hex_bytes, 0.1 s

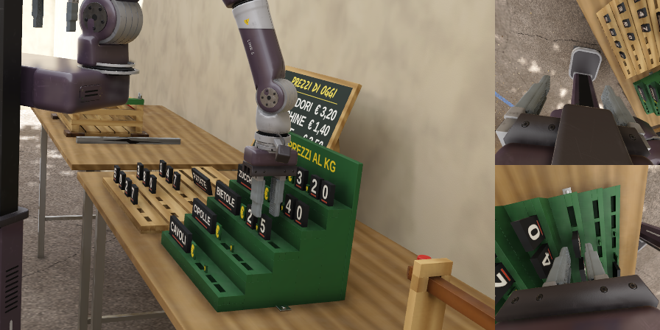R 71 380 1300, 1 100 0, -92 1 -38, 28. L -498 91 1835, 0 100 0, 93 0 -37, 94. Base. Camera 545, 2 22 98, 100 -9 0

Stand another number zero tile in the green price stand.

7218397CA800800800B48800800800800800800000800800800
